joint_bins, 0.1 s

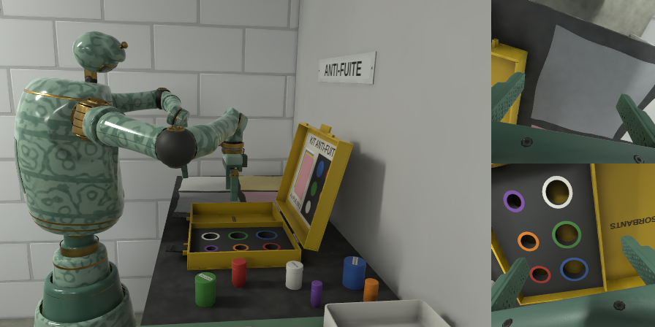R joints 83 64 -73 113 126 -119 102, 440 -319 990, -1 -1 -100, 25 97 -1, 110. L joints 104 21 -101 118 114 -94 113, 387 40 970, 9 -2 -100, 21 98 0, 110. Torso joints 323. Base. Camera 31 -1341 1328, 40 89 -22, 92 -40 2

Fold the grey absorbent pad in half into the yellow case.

128 128 128 129 128 128 128 255 128 128 128 128 128 128 129 255 128 136 138 127
